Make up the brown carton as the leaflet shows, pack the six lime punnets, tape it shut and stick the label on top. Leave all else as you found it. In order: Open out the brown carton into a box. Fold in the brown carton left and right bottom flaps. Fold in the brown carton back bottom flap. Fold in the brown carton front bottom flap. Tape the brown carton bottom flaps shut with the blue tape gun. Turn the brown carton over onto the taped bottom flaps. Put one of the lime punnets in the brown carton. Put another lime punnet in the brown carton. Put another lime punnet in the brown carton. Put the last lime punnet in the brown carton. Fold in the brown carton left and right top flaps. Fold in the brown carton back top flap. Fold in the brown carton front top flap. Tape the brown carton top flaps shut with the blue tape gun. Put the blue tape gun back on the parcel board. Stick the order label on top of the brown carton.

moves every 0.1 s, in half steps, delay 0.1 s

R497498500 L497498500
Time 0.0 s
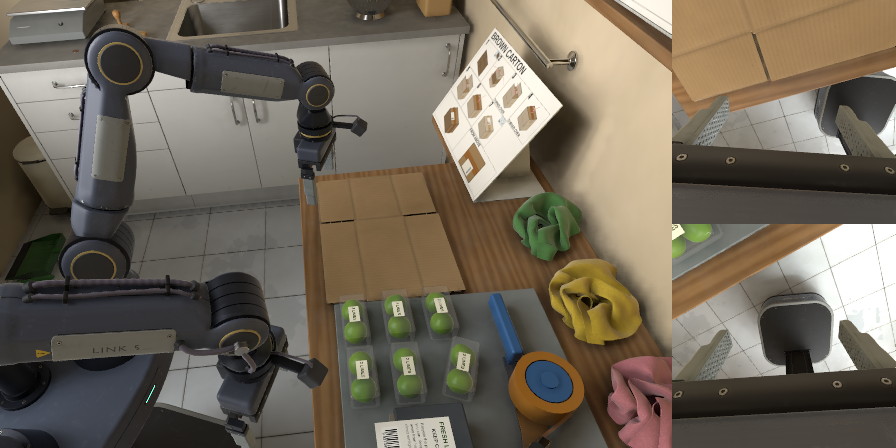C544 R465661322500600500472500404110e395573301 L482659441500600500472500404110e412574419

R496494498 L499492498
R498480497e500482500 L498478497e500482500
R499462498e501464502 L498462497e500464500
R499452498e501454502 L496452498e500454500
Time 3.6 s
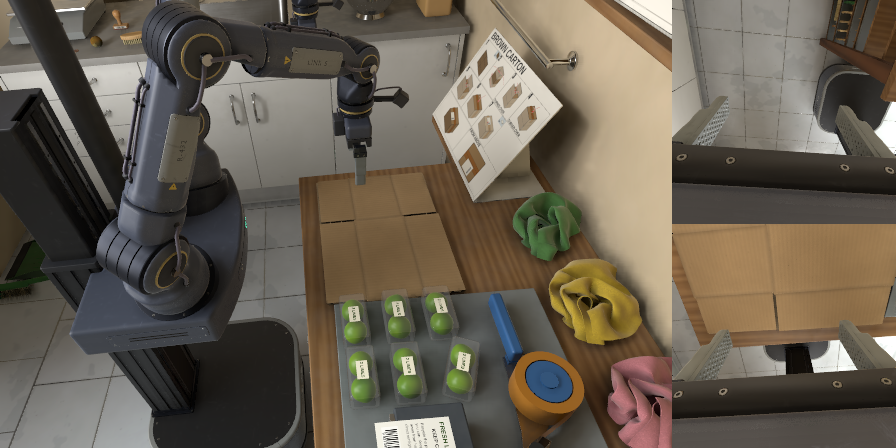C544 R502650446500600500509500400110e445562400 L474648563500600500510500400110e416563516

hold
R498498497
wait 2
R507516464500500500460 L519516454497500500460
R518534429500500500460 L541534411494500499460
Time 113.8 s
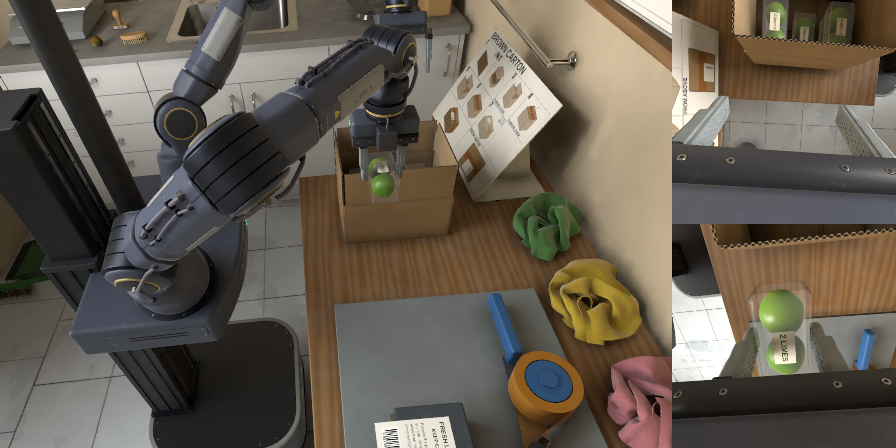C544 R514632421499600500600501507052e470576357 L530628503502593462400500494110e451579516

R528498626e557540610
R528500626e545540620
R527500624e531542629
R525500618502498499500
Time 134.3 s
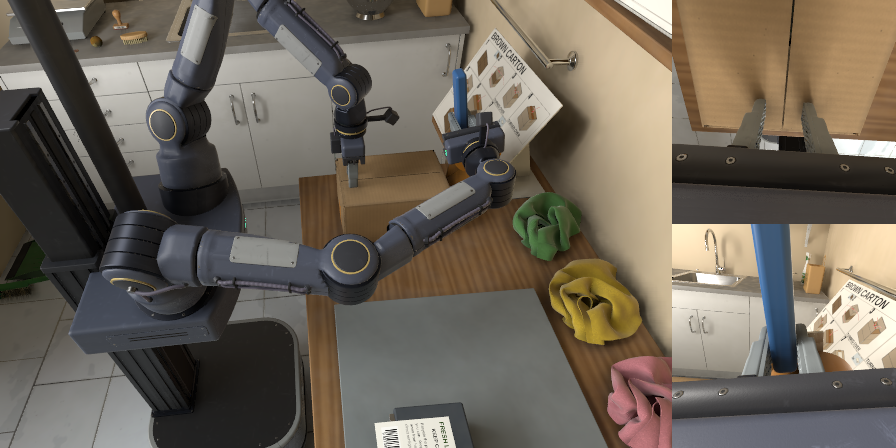C544 R556634467492500600598481508022e496641365 L500668455500600500507500400036e445563487

R476488496501498494500
R476474499501498494500
R472462500501500492500
R468464498503500488500
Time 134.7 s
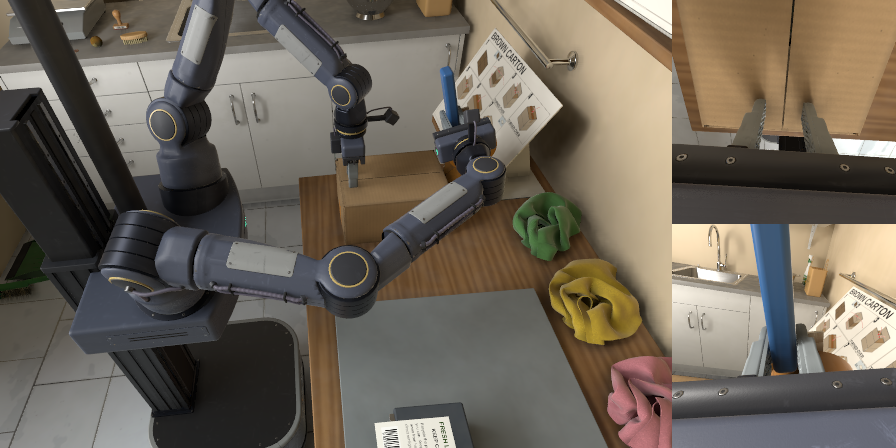C544 R552630466492500600596473508022e495640359 L500668455500600500507500400036e445563487

R468464498503498488500
R473466498501498489500
R482464499
R492466499
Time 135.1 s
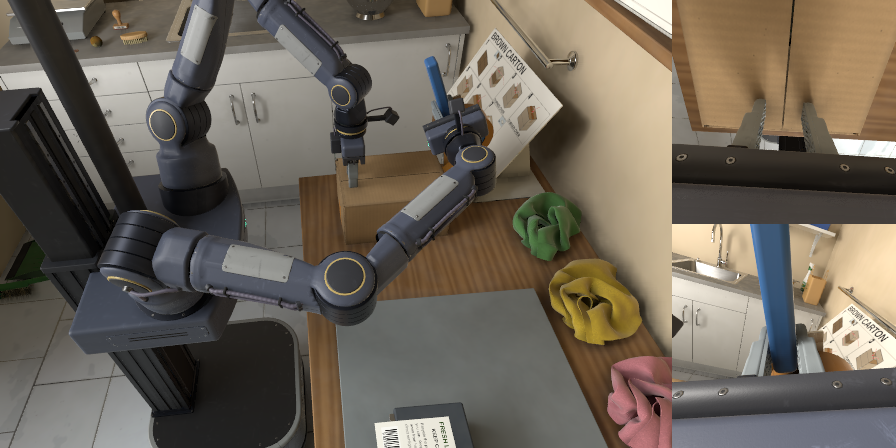C544 R547624466492500600593464508022e494638356 L500668455500600500507500400036e445563487

R493474501499500506500
R490486500501500507500
R479494499501500507500
R465498497500500510500
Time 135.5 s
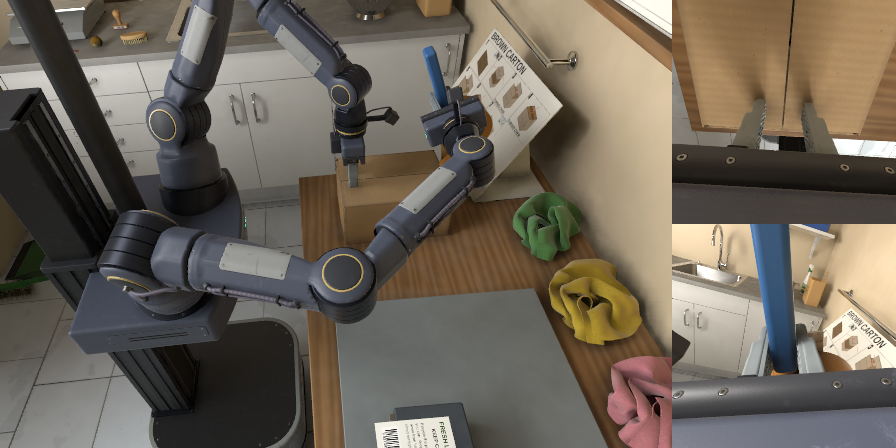C544 R545620465492500600594466507022e494636354 L500668455500600500507500400036e445563487

R455500498498500514500e489504467
R453502496498500517500e488504466
R451504496498498517500e488502466
R448506495499498511500e488500466
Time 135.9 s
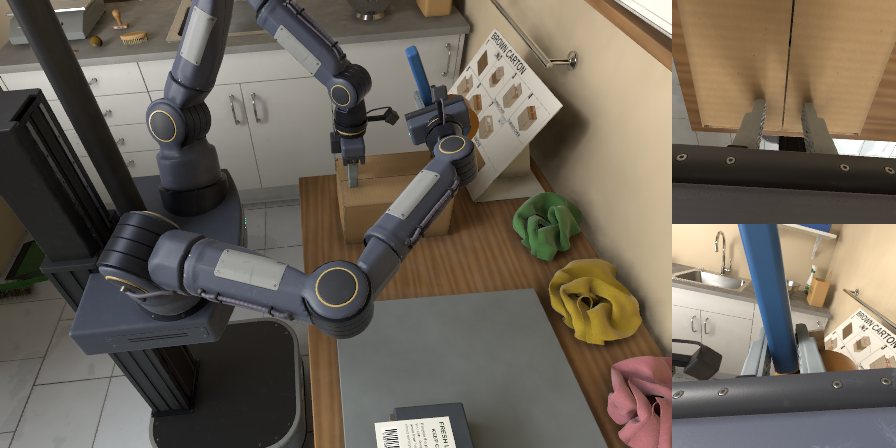C544 R536619465492500600596472508023e492636347 L500668455500600500507500400036e445563487

R445508495e487500464
R447508494e488502466
R465510497e491504479
R486510498e497504492
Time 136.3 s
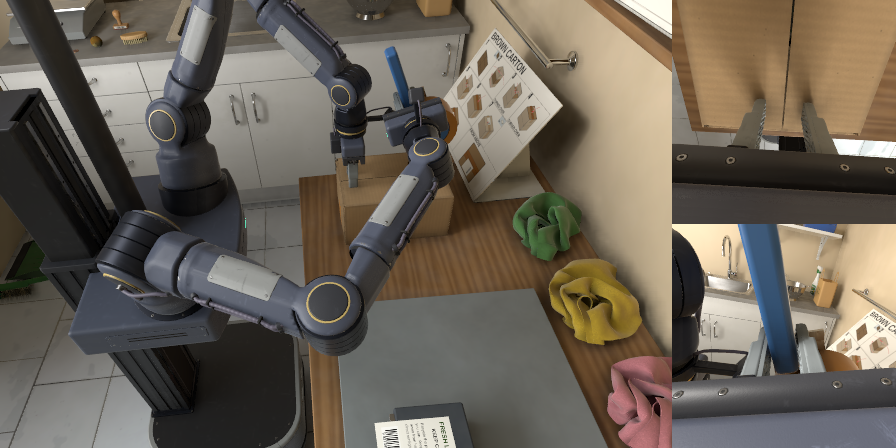C544 R526619464492499600596473508023e489635341 L500668455500600500507500400036e445563487

Re499504498
hold
R496508501499500506500 L498514501498500501484
R479508499499500511500 L502498512494500499500
R459508497497500515500 L506482526486498498464
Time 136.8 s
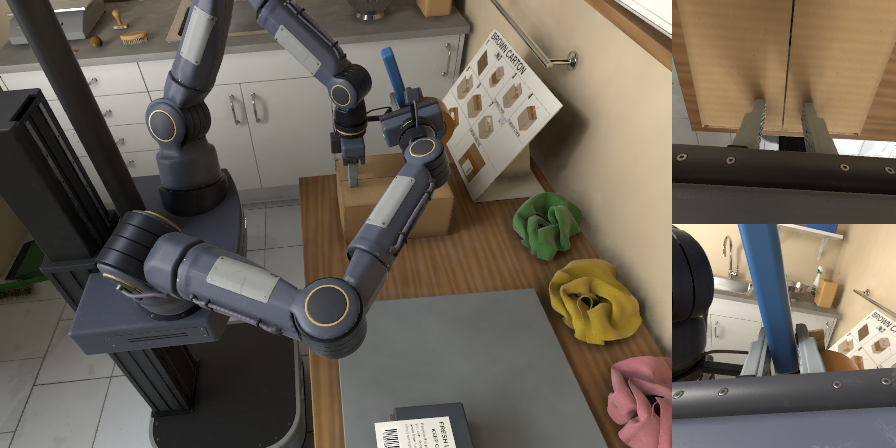C544 R525619464492499600596474508023e489635340 L500668455500600499507499400036e444563488

R446510497 L509476549475498497500
R439512497497500500500 L504480563466500496500
R428514496500500487500 L504492563462500497500
R415518493501498479500 L508502552462500497500
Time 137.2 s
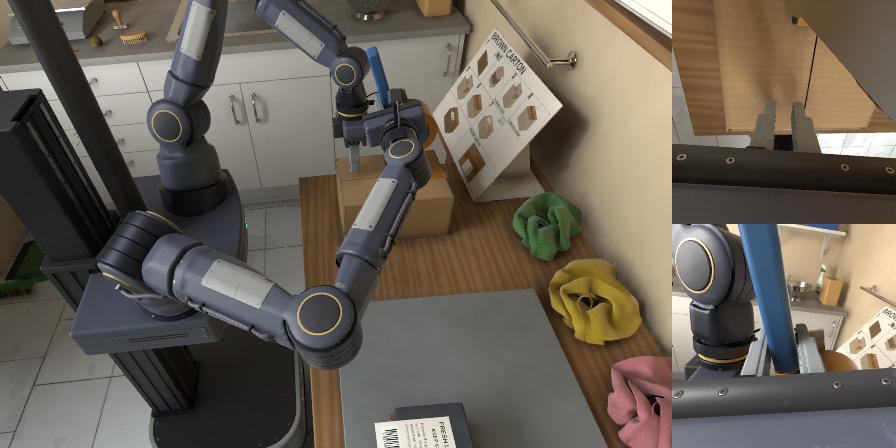C544 R515619463492500600597476507023e486634334 L501664466502598481508481402001e438563501

R399524491502498470500 L509510531465500497500
R386530491501500463500 L507514512470500498500
R377534490502500460500 L503520500483500498500
R379538489501498463500 L499522498
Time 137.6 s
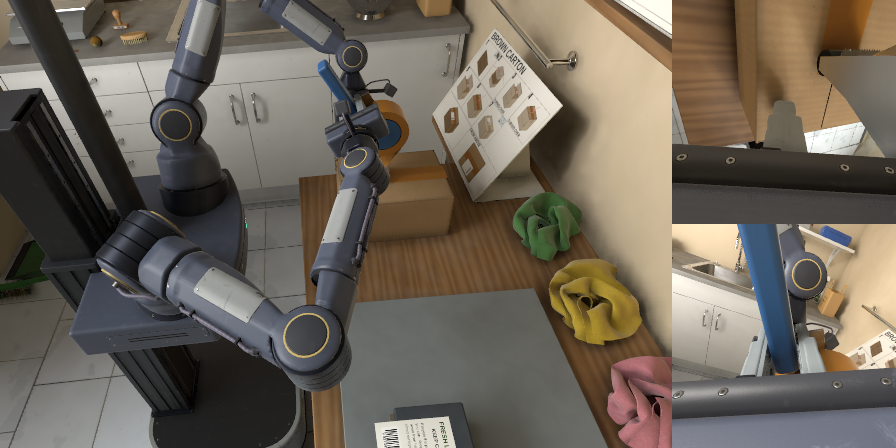C544 R494622461493500600587451506024e481635327 L503666471503591459507459409000e439567509

R379542489501498463500 L496518498
R384546490501498463500
R391548492501498463500
R399546491501498466500
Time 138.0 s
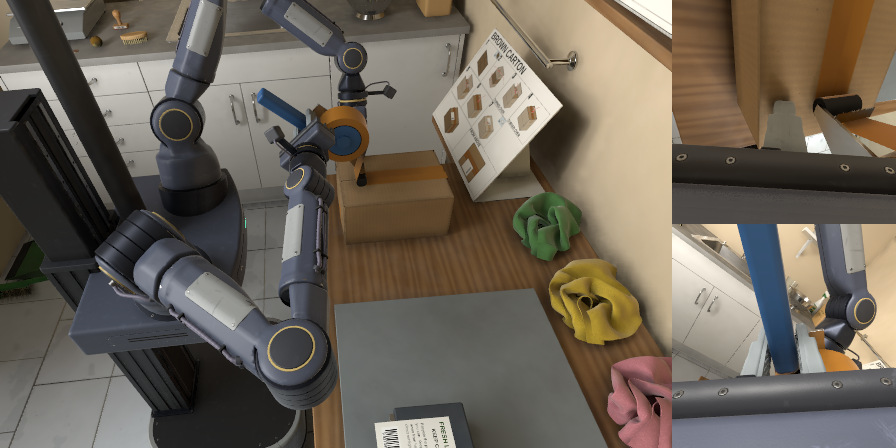C544 R470630459492499600567426505024e478632323 L503667471504591458507458410000e440568509

R418532494502500473500
R432520495501500479500
R443528496501500479500
R452546497501498479500
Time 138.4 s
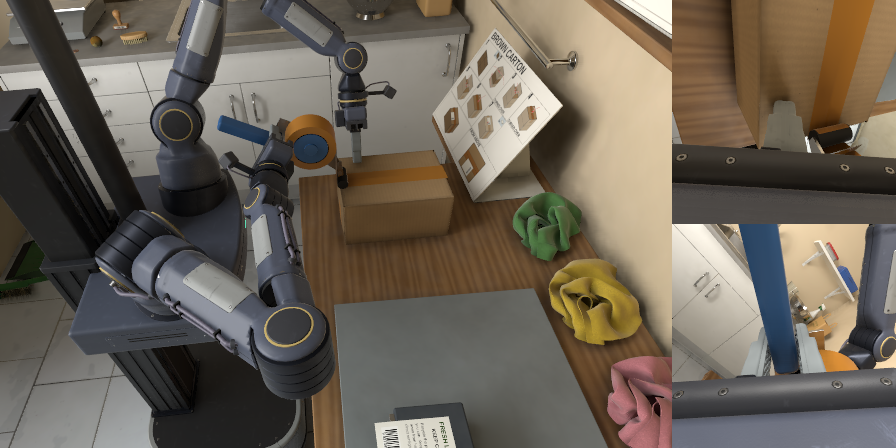C544 R454637458492500600551414504022e479623326 L503667471504591458507458410000e440568509

R468554498501498476500
R482548499501500479500
R498528501502500486500
R511510501
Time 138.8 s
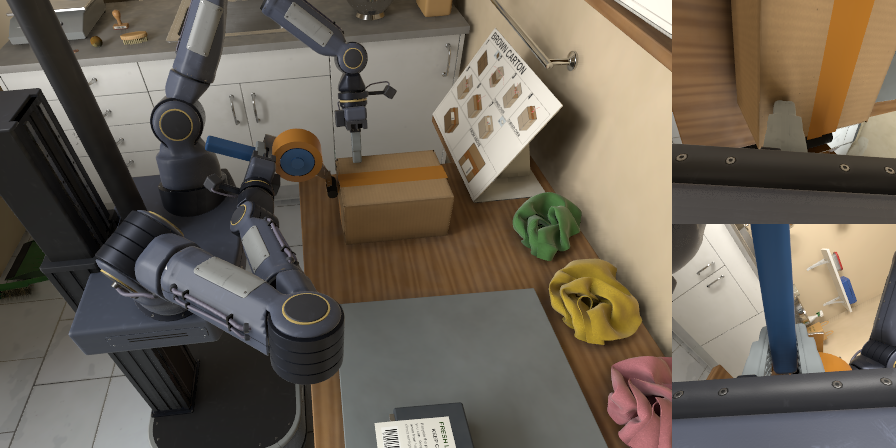C544 R448647457492500600539408503022e483628329 L503667471504591458507458410000e440568509

R513500500
hold
hold
R497500500500502484500e502490506
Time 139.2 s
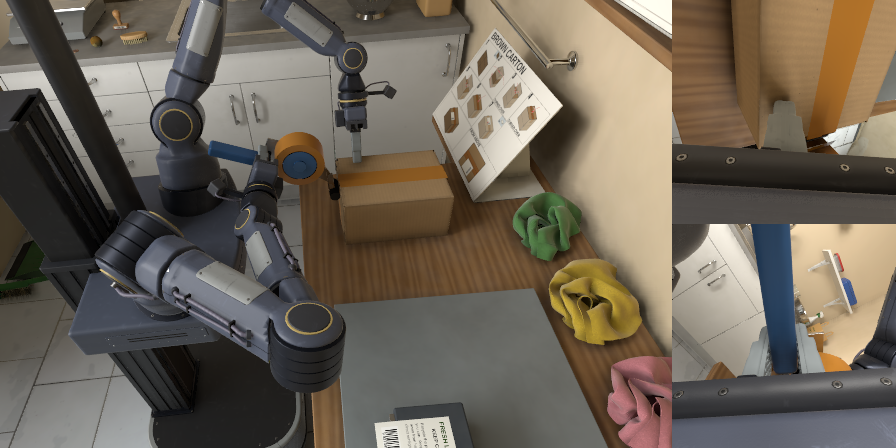C544 R450648458491500600540408503022e482631328 L503667471504591458507458410000e440568509

R492506499501502479500
R494514499501502482500
R500522500501500489500
R504526502
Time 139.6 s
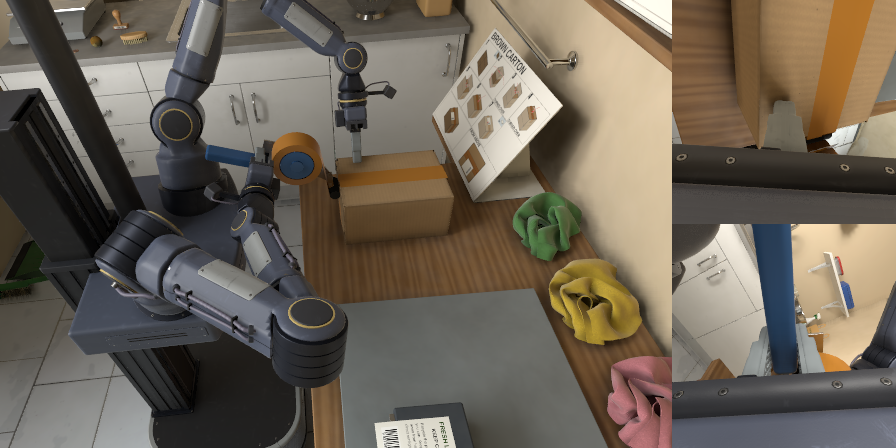C544 R448650457491500600532405503022e483632329 L503667471504591458507458410000e440568509

R506528501
R506526501
R507520499500502497500
R514494502499502511500
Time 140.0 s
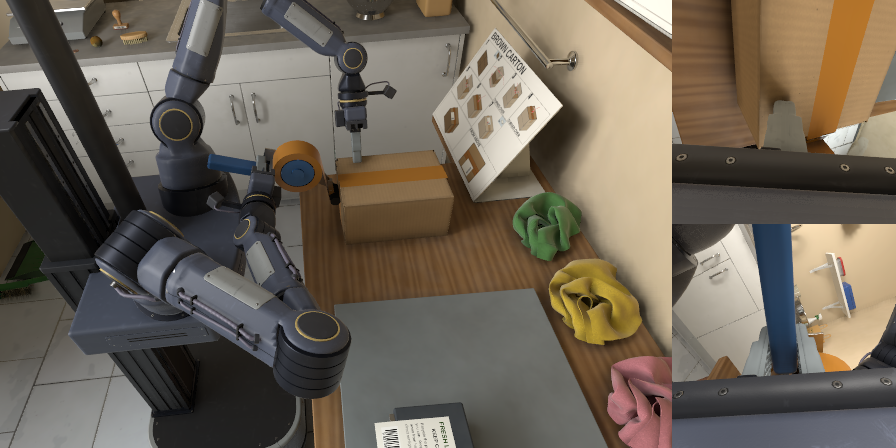C544 R448656458491500600533405503022e482639329 L503667471504591458507458410000e440568509

R524464501497502528500
R535446503497500538500
R544444504497500541500
R551446503498500542500
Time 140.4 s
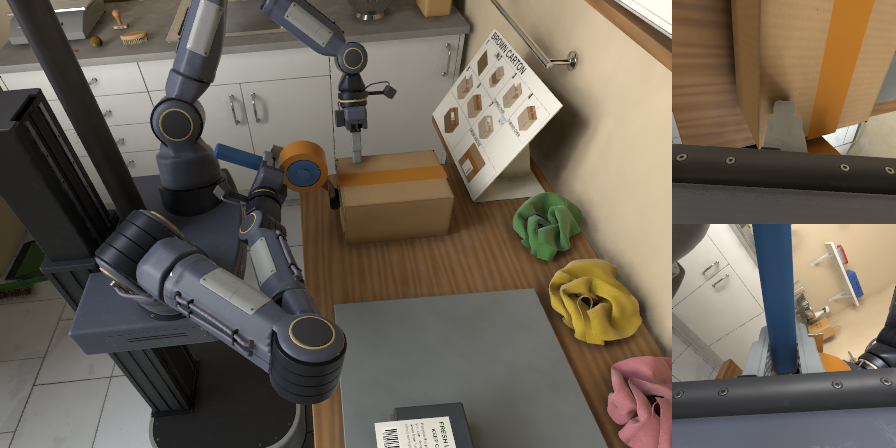C544 R454649458491500600553415505022e480637325 L503667471504591458507458410000e440568509

R554452503500502541500
R551462503499502534500
R544470504500500526500
R528482503498500514500
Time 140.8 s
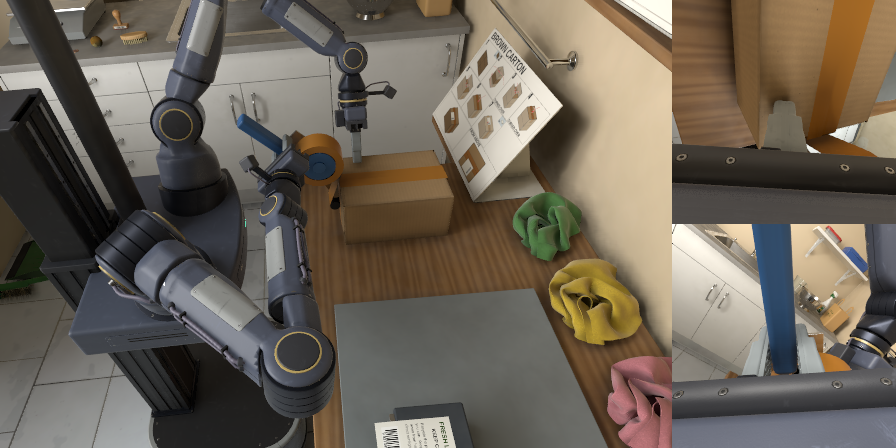C544 R465641459491500600575434507022e478639323 L503667471504591458507458410000e440567509

R511492501
R473498498501502489500
R441502493502502480500
R447502494
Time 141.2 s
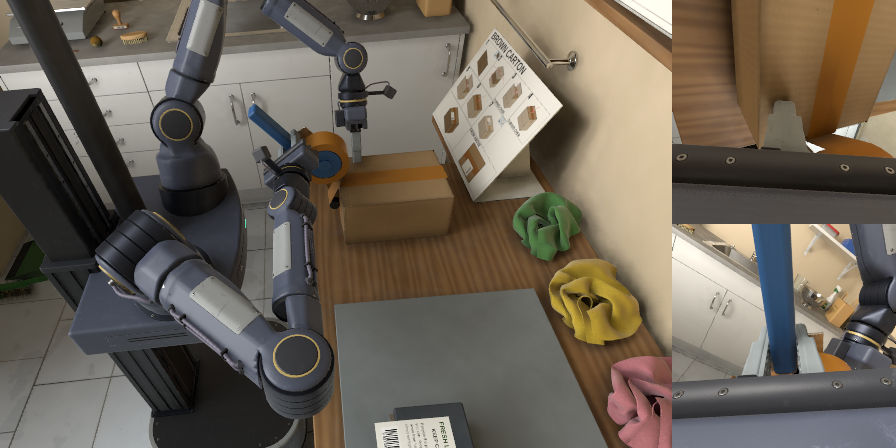C544 R464639459492500600576436506022e478635323 L503667471504591458507458410000e440567509

hold
hold
R498498501500500497500
hold
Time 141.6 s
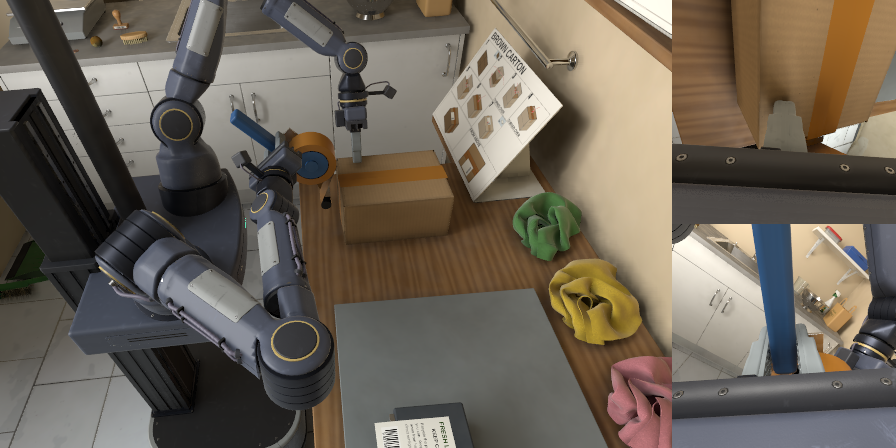C544 R459640458492500600574433506022e479633324 L503667471504591458507458410000e440568509

hold
hold
hold
R511486453486502501500 L496498498
R524474404471502505500 L501480502
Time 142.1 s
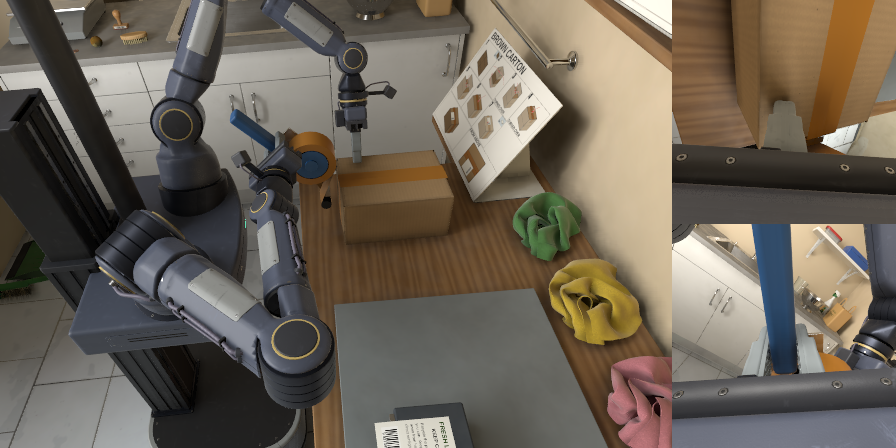C544 R459640458492501600574433507022e476630320 L503667471504591458507458410000e439567509

R527468376464502506500 L522452521500500500500
R523468377465502507500e357468407 L542432540
R527468376465502507500e361464432 L545440544500504497500
R533474384466502509500e387464457 L529464530502512496500
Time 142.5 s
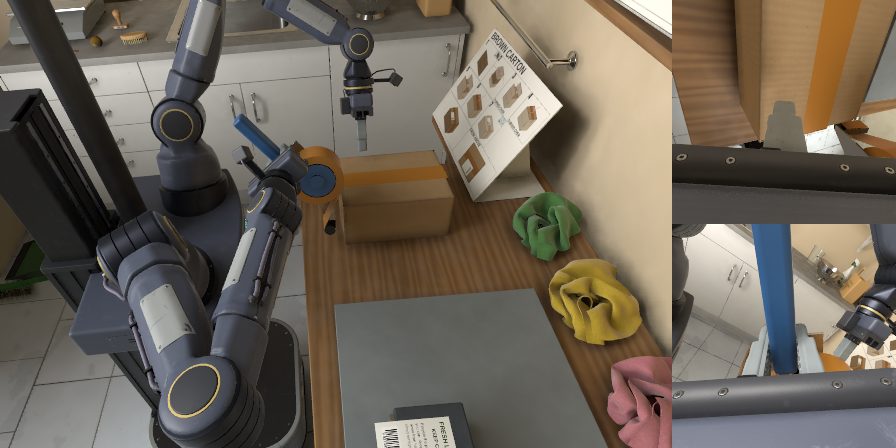C544 R465634433493526596578442521022e446620300 L509657477503590457507457410000e439567510

R559496404465506510500e435458485 L521478519502520493500
R591520428463512509500 L521482519503528488500
R611536440462516507500 L522484521503540482500
R610536443464516506500 L522486521504550479500
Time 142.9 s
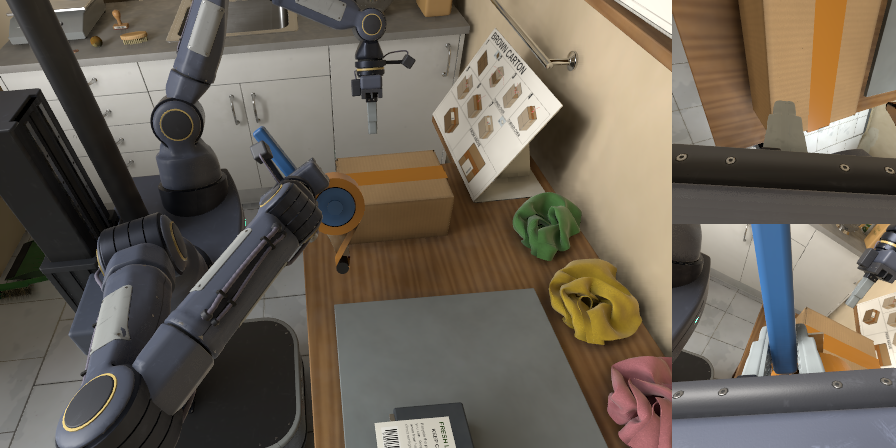C544 R479635415496549587584454529022e439610300 L514652481503591459489459409000e441569511

R611536437461518506500 L522486521504558476500
R611536437461518506500 L522488521506562475500
R611536437461518506500 L518492519506560475500
R613534436462518507500 L517494515504554479500
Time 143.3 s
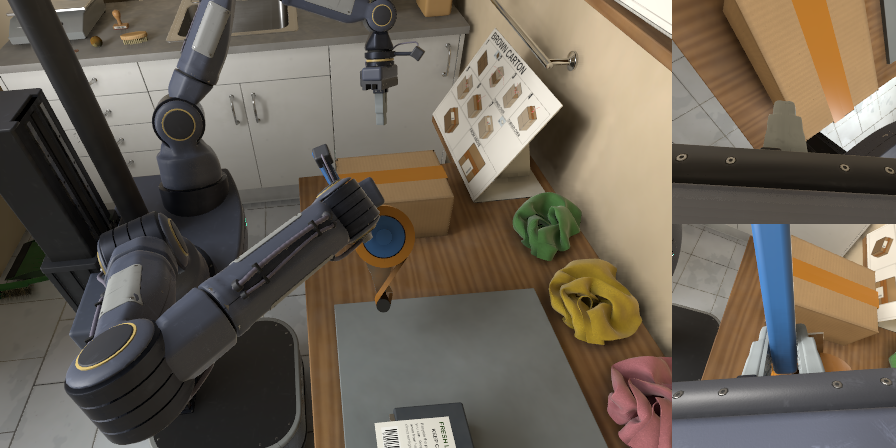C544 R503643402502570572590467529022e446599307 L519650485501592461446468422000e444572513

R610532436462518507500 L514494514502548480500
R610532436461518506500 L514494514502546480500
R607532435461518506500e575498555 L513494513504546479500
R607532435461518506500e580510559 L513494513505546481500
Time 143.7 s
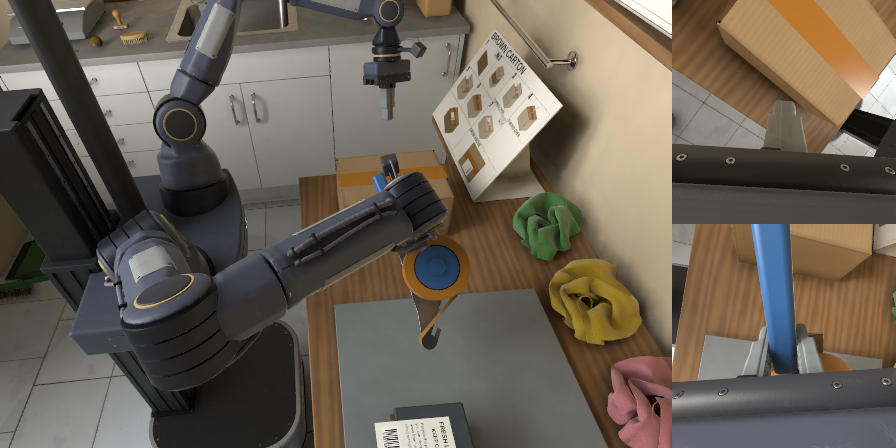C544 R526650389505586551595480525022e459596318 L523649488501593463419479446000e446575515

R609532434461518506500 L513494513505546481500
R609532434459518507500 L514494514503546482500
R609532434459518507500 L514492514502548480500
R604532438461516506500 L513494513503544482500
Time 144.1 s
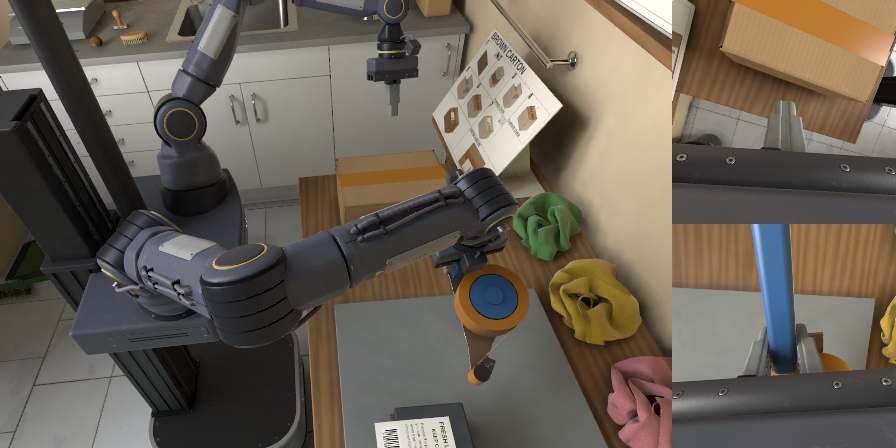C544 R548658376503597526598492517022e476601332 L526648491502594465403493476000e448577516

R592542439465514505500 L506496508503528488500
R575556443470512504500
R548576451478510502500
R527590460487506500500
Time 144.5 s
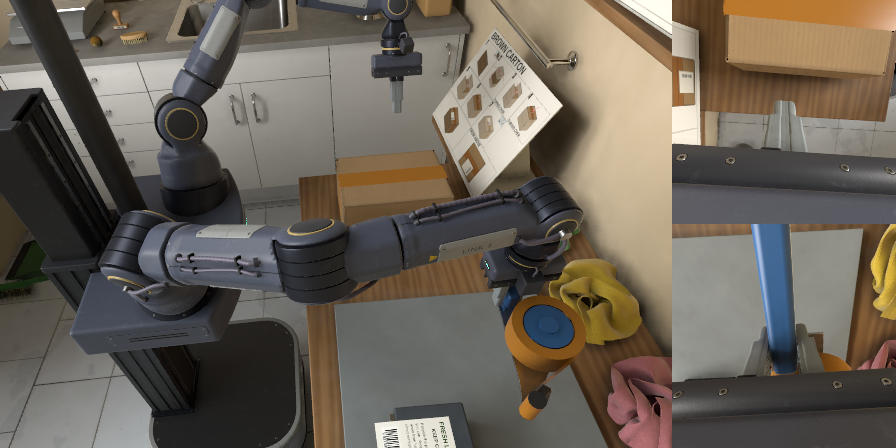C544 R566668364500600505600499509022e489612348 L528647493502594466400500493000e449578517

R514602466
R505598471
R499578483496500498500e510550497
R498556491496500501528e508540504 Le506504501
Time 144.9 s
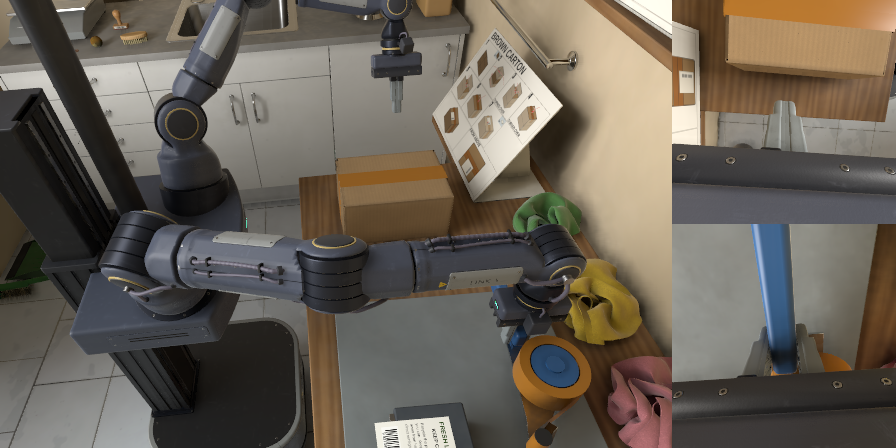C544 R569689358500600502600500507022e491623348 L528647493502594466400500492000e449578517

R497530500
R499508498
hold
hold
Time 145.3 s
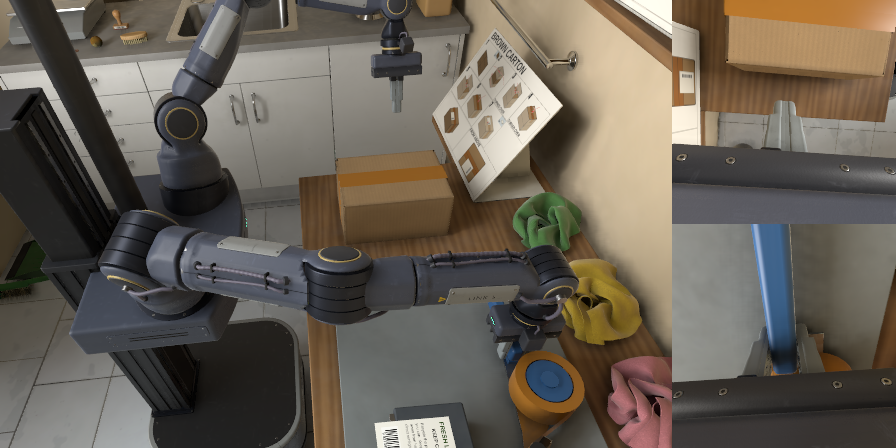C544 R569695358499600500600501507033e492626349 L528647493503594466400500492000e449578517

hold
hold
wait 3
R494498499
hold
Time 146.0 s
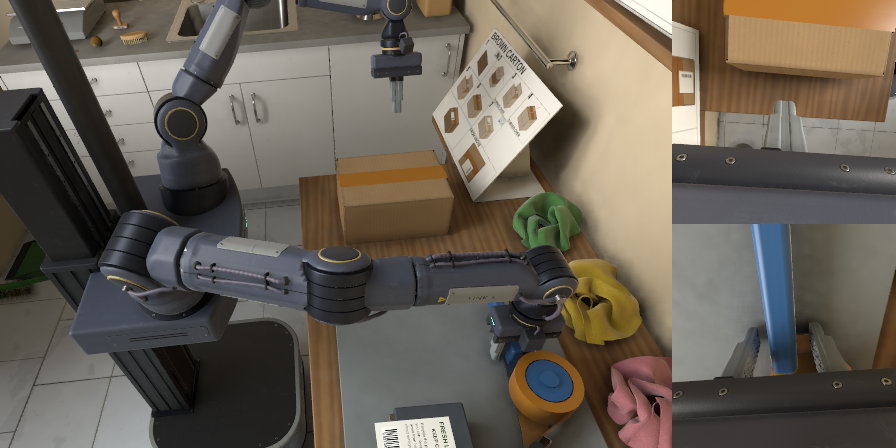C544 R569695358500600500600500507050e492626348 L528647493502594466400500492000e449578517

hold
hold
R498448497
R495400494500500497496
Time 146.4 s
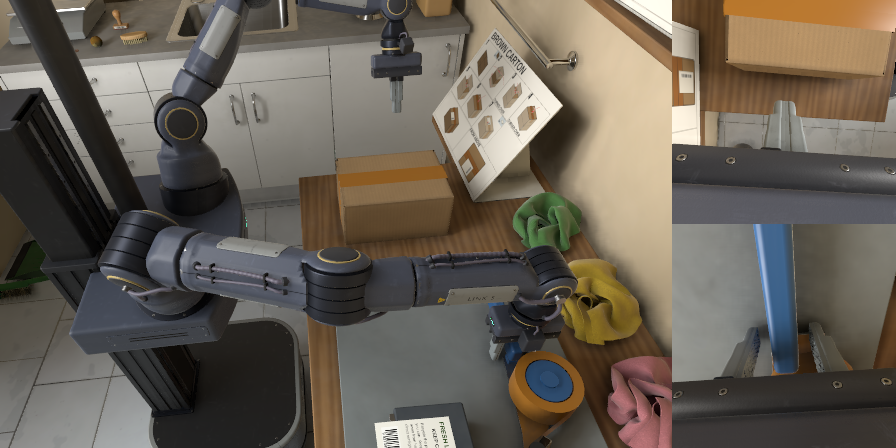C544 R569692357499600500600501507050e491625348 L528647493502594466400500492000e449578517

R480384485499500493500
R462410474501500489500
R445442460502502483500e430430405
R433464451502502480500
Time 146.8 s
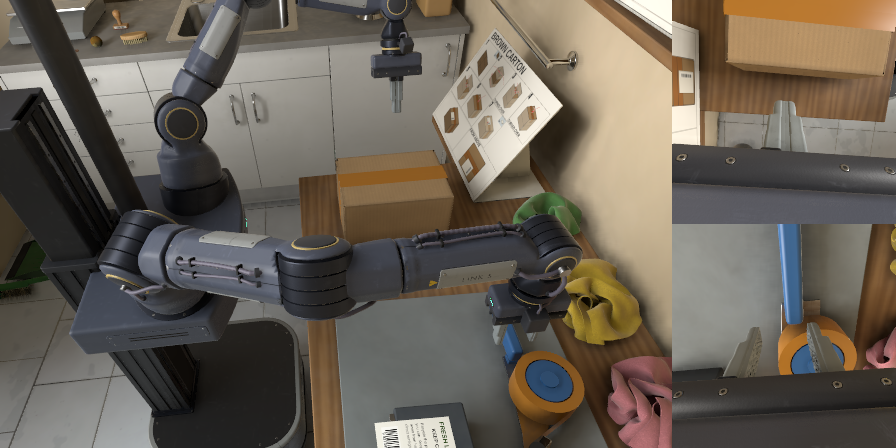C544 R563673352508600500599492507046e481608335 L528647493502594466400500492000e449578517

R422478447503500478500
R411476440503500472500
R405476438504500469500
R399476434504500469500e358434444
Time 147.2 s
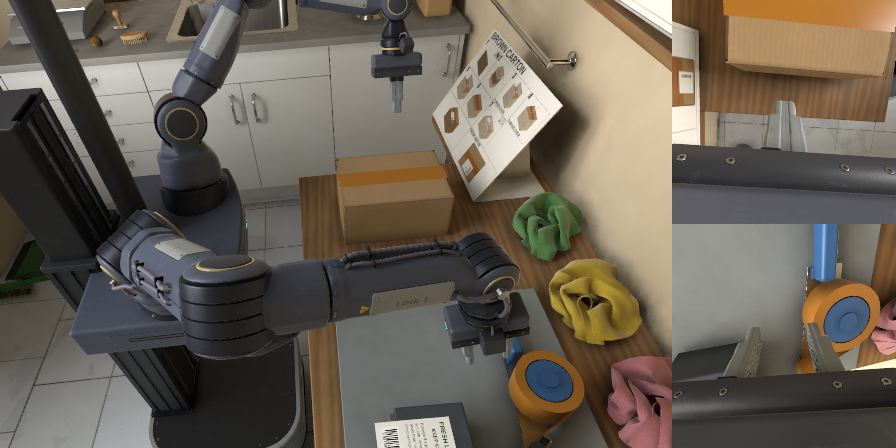C544 R546668340527596501596473506046e456593318 L528647492502594466400500492000e449578517

R401476436502500470500e359440464
R401476433502500468500
R403476436504500469500e365440507
R409478440503500472500e383440529
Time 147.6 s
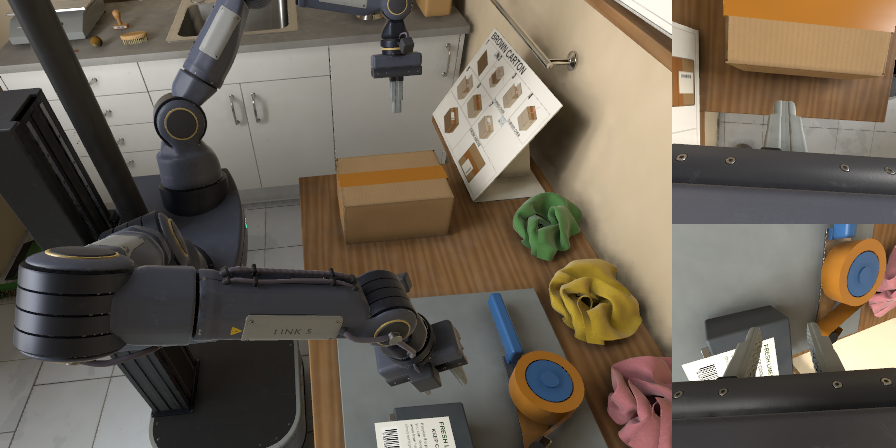C544 R525663326548588503587452505046e427579314 L528647492502594466400500492000e449578517

R417478444502500473500e402450537
R424480446501500476500e409470527
R425482447503500478500e406492511
R435484454502500480500e413510500
